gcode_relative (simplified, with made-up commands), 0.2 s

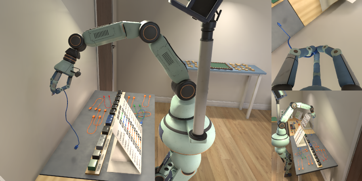R 631 230 437, 35 45 -82, 76 38 53, 7, tips 0 -12 146, 9 5 145, -10 6 145. Base. Camera 191 1072 843, 6 -91 -41, -100 -8 4

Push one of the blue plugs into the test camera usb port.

G91 G1 X6.4 Y31.8 Z21.1 A-2.9 B-1.5 C10.5 S0.0
M100 (thumb) 0.0 -1.0 0.0
